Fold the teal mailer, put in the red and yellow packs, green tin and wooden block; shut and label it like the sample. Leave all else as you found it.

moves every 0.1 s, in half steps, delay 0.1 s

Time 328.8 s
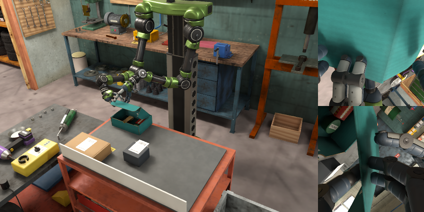C532 R422743664585527454551436557001t500485646i512504642m488504642e444727760 L422739660450582470453446430113t500565646i512436647m488435647e537731711

R501502497504500499500 L498520492512500492500t500495501i500505501m500504501
L498518492517500488500t500485502i500513502m500512502
R499500498503500497500 L498518494519500488500t500490502i500508502m500507502
R499500498505500496500 L498520494519500488500t500497500i500505501m500502500
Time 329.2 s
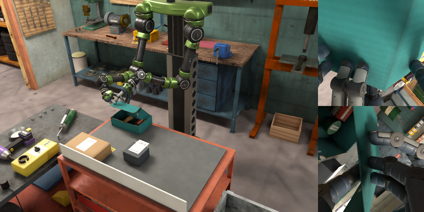C532 R422744663585528455551435556001t500485646i512503642m488504642e444727760 L421742659454585476451452427101t500559647i512439647m488443648e535730710

R499502496507500496500 L499522496519500488500t500500499m500498499
R499502496507500496500 L499522496519500486500
R499500496506500494500 L501522497519500486500t500498500i500503500m500500499
R499500496506500494500 L501522497519500488500t500497500i500504500m500501499
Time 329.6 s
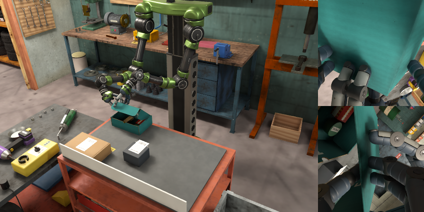C532 R421745662585527456550432554001t500485646i512503642m488503641e443726759 L421744658460590485448464422099t500558646i512442647m488443648e530729708

R499500496506500494500 L502524499519500488500m500502500
R499502496507500496500 L504524501517500488500t500496500i500503500m500502500
R499502496507500496500 L504524501517500488500t500496500i500503500m500502500
R498504494509500495500 L505524503517500488500
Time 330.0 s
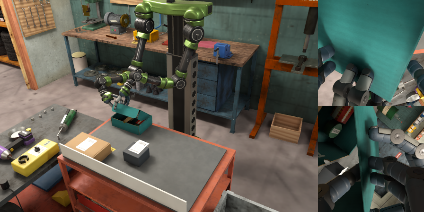C532 R421746662586527457548429552001t500485646i512503642m488503642e442726757 L421747658466594494446475419095t500557646i512445647m488445647e526727705

R496504495510500493500 L505524503517500488500
R496504493510500493500 L505526503515500489500m500501500
R496504493510500493500 L505524503515500489500
R496506493510500493500 L504522501513500489500t500496501
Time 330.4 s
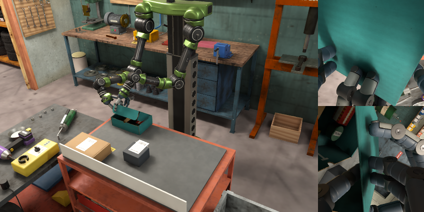C532 R420747661587526458545424547001t500485646i512504642m488503641e440725755 L421750658471596502445485418094t500557645i512447647m488446647e523726703

R496504493510500493500 L503520501512500492500
R498502494
L503510501505500496500
hold
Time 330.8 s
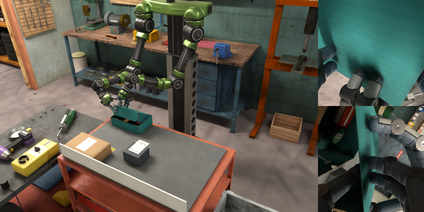C532 R420748660588525460542421543001t500485646i512504642m488503641e438723753 L421752658475596507445492417095t500558646i512447647m488446647e521725702

hold
hold
R500498500502500499500 L505508503505500496500
R500500500 L505512503507500496500
R499500498503500497500 L505512503510500493500
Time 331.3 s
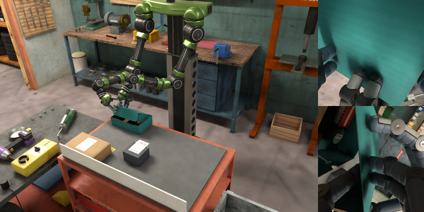C532 R420749660588525460542420543001t500485646i512504642m488503641e438723752 L421752658475597508445493417095t500558646i512447647m488446647e520725701

R499500498503500497500 L504512505510500493500
R499500498503500497500 L504512505510500493500
R499502498505500496500 L506512505510500493500
R499502498505502496500 L505512503510500493500
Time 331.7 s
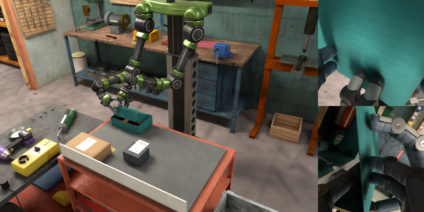C532 R419749659589525461541419541001t500485646i512504642m488503641e437722752 L421753658479597513445499417094t500558646i512447647m488446647e519724700

R499504496507502496500 L503510501510500493500
R499504496507500496500 L503510501510500493500
R499504496507500496500 L503510501508500493500
Lt500494501m500501500
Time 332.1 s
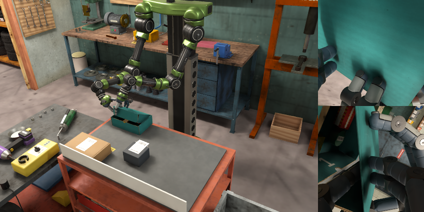C532 R419750659589524461539416538001t500485646i512504642m488503642e436722750 L421755658482597517445505417094t500558646i512447647m488446647e517723698

R499500498 L503506501t500491501i500504500m500504500
Li500505500
L505504503502500499500t500491500m500504500
Li500506500m500503500
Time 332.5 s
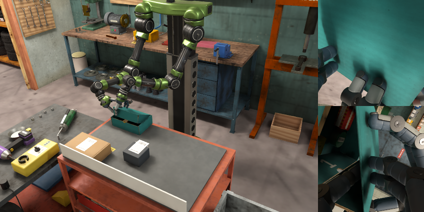C532 R419751658589524462538415536001t500485646i512504643m488503642e435721749 L421755658484597519445507417090t500556646i512448647m488449647e516722698

hold
R500500500501500497500 L503504503504500499500
R499504498505500496500 L503506501507500496500
R497508497508500493500 L502510499508500493500
R496510495510500493500 L502512499510500493500
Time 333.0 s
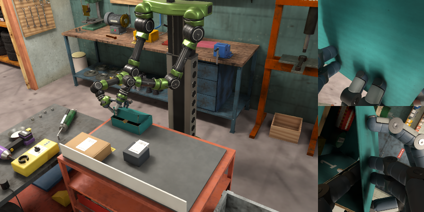C532 R419751658590523462537414536001t500485646i512504643m488504642e435721749 L421756658484596521445509417088t500555645i512449647m488451647e515722697

R496512495510500493500 L502514499510500493500
R496510495511502494500 L502512499512500492500
R496510495511502494500 L501510497
R499508496509502495500 L501506497i500504501
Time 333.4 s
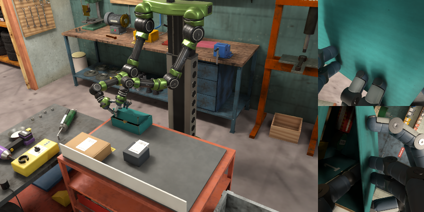C532 R418753657590522463534411531001t500485646i512504643m488504642e433719747 L420757658488596526446515417088t500555645i512449647m488451647e513720695

R499506496507500496500 L501502496
R499506498507500496500 L499500496500500500500
L499496496497500503500
L499494496495500504500i500505500
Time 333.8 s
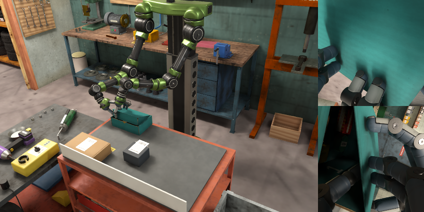C532 R418754657591521464532409527001t500485646i512504643m488504642e431717745 L420758657489595528446518418088t500555645i512449647m488451647e511719694

R501504502 L499492496491500505500t500492501i500507500m500502500
R501504502502500499500 L498490494489500506500t500494501i500506500m500501500
L498490494490500507500t500494500i500507500m500501500
L498490494488500508500m500501500
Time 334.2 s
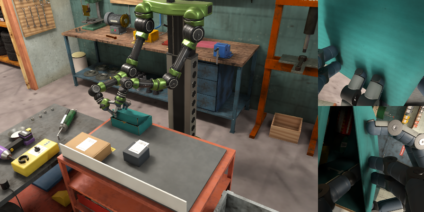C532 R418754656591521464531409526001t500485646i512504643m488504642e431717744 L419757656487596525446514417084t500552646i512449647m488452647e512719694

R503504503502500499500 L499490498490502507500
Lt500493500m500502500
Lt500492500i500507500m500503500
L503498501t500494500i500506500m500501500
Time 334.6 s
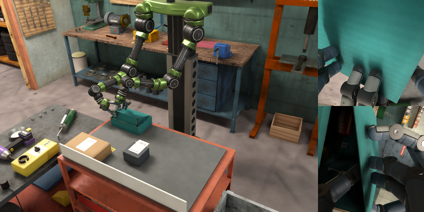C532 R418754656591521464531408525001t500485646i512504643m488504642e431717744 L419756655484597520445508417083t500552646i512450647m488453647e513720696

Lt500496500i500505500
Lt500497500i500504500m500498499
Rt500520491i500490495m500482490 Lt500498500i500503500m500497499
R503502503503502501500t500507498i500496499m500494497
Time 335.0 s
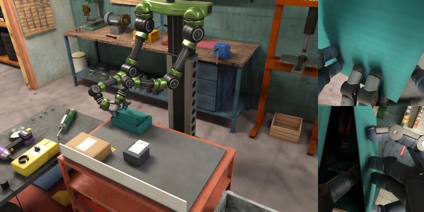C532 R418754656591521464531408525001t500485646i512504643m488504642e431717744 L419756655484597520445508417083t500552645i512450647m488454647e513721696

R503502503506502505500t500499500i500501500m500501500 Lt500498500
R503504503506504506500t500498500i500502500m500502500 L503500501i500502500m500499500
R503504503506504506500t500497500i500503500m500502500 L502500499m500499500
R503504503504504507500t500496500i500503500m500503500 L502502499
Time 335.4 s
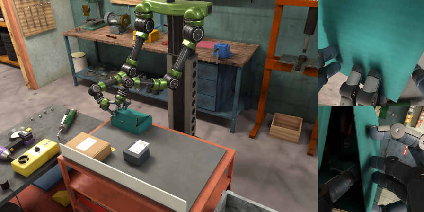C532 R417754656590524463533408523007t500483646i512507643m488508643e431717744 L419756655484597520444508417086t500553645i512449646m488452646e513721696

R505502503504502507500t500497499 L499502498499498503500
R505502503504502507500i500502499m500501499
R503502503504502507500t500499499i500504500m500502500 L500504500
R492502509507504508500i500508502m500506502 L500504500
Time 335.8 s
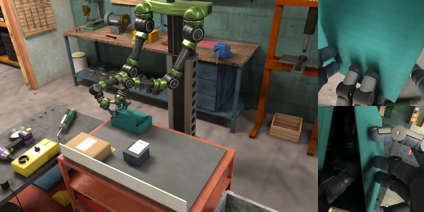C532 R417755657588528463537409520014t500479645i512509643m488510642e433718745 L418756655484597520445507417086t500552645i512448646m488451646e513721696

R482502516507506510500i500508503m500509504 Lm500499500
R471502522507504510500m500509504 L500504500
R467500523i500504502m500504502
R466498524t500501500
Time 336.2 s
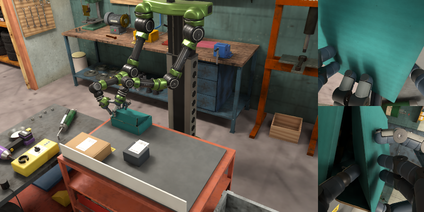C532 R414756659586534462542411516023t500478645i512517646m488519646e433719746 L418756654484597520445508417086t500551645i512447646m488451646e513720695

R466498524501502502500
R459494528501502502500t500501500
R450492533t500501500
R439486540
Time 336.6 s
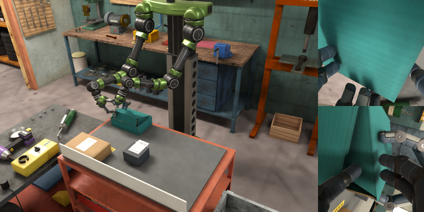C532 R408756663585535461544411515023t500479645i512519647m488519646e431718747 L418756654484597520445508417086t500551645i512447646m488451646e513720695

R437484541
R453486532
R474492519 L501504502497500503500
hold
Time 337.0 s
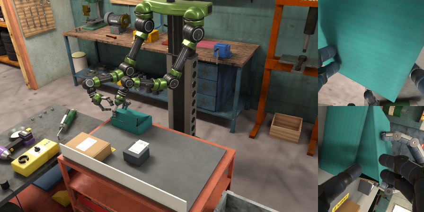C532 R399754668585536461544411515023t500479645i512519647m488519646e426717748 L418756654484597520445508417086t500551645i512447646m488451646e513720695

hold
hold
L499506496497500503500
L498510492494500506500t500501500i500503501m500499500
L496516489t500504500i500500501m500496500
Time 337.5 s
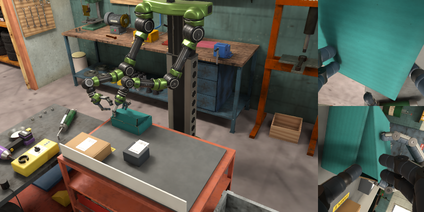C532 R398753669585536461544411515023t500479645i512519647m488519646e425716748 L418757654483597519445507417086t500551645i512446646m488451646e513721696

L496522489496498508500t500506500i500500501m500494500
L497526490496498508500
L498522494497500509500
L500520500494500508500
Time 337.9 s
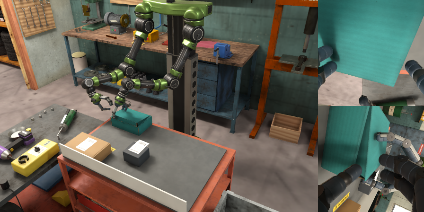C532 R398754669585536461544411515023t500479645i512519647m488519646e425716748 L417759653480597517445504417095t500556645i512442646m488446647e514721696

L501520502490500509500i500504501
L501516504i500505501
L501510502i500506502
L503504501500500500500i500507502
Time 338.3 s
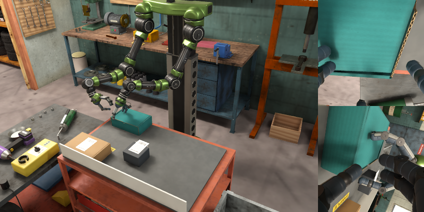C532 R399753669585536461544411515023t500479645i512519647m488519646e425716748 L417761652477596514445499417097t500557645i512440645m488445646e516722697

L502492499504500499500
L502468499504500499500i500508502
L502442499i500507502
L503442501i500501500
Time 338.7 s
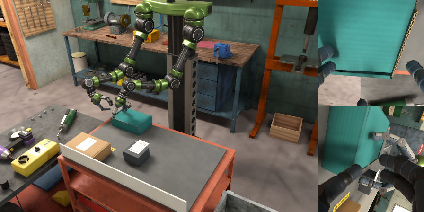C532 R398754669585536461544411515023t500479645i512519647m488519646e425716748 L417760652478596516445501417095t500557645i512445647m488445646e515722696

Li500497499
hold
R503498501
hold
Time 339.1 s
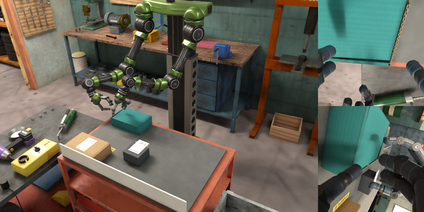C532 R398753669585536461544411515023t500479645i512519647m488519646e425716749 L417753652478596516445501417095t500557645i512446647m488445646e514721696

L502498499
L512498492500484494500t500497500i500502500m500502500
L529496480498456482500t500493501i500505501m500505501
L544496467497428472500t500497500i500502500m500502500
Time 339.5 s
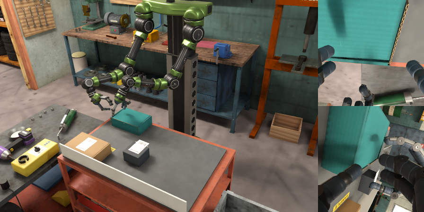C532 R398753669585536461544411515023t500479645i512519647m488519646e425716749 L417753652478596516446501416095t500557645i512445647m488445646e514721696

L552496460493410466500t500490500i500508500m500508500
L557498456489404466500t500498500i500502500m500502500
L557496455486402469500t500494500i500504500m500505500
L559498454482402470500t500488499i500509500m500509500
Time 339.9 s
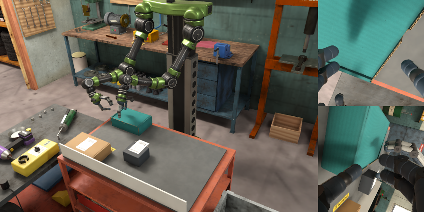C532 R398753669585536461544411515023t500479645i512519647m488519646e426716749 L424753646489599507486505401080t500548646i512451647m488451647e509718695

L559496454477400474500t500500499i500502500m500502500
L559498456472404479500t500499500i500501500m500501500
L559498456467410488500t500505501i500499500m500499500
L559498456460422500500t500499501i500503500m500502500
